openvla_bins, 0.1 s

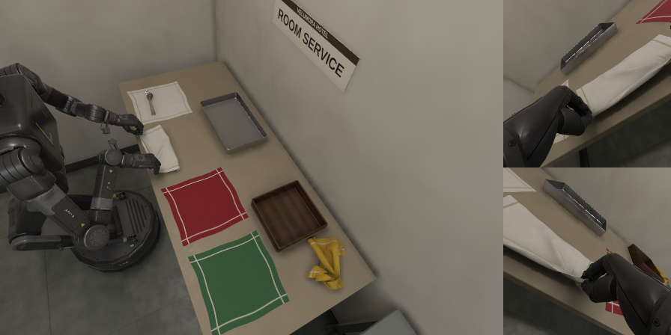R -465 3 1206, 6 50 87, 89 -41 17, 0, tips 18 49 121, 24 58 126, 5 52 124, -12 49 122, -27 51 109. L -584 -173 1313, 6 51 86, -89 41 -18, 0, tips 16 -49 121, 17 -59 126, 4 -53 124, -13 -49 122, -27 -51 110. Base. Camera 1875, 8 -56 -82

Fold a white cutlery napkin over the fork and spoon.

128 129 131 126 127 128 1 128 128 128 128 128 128 128 128 128 128 128 128 128 128 128 128 130 131 128 128 128 0 128 128 128 128 128 128 128 128 128 128 128 128 128 128 128 128 128 128
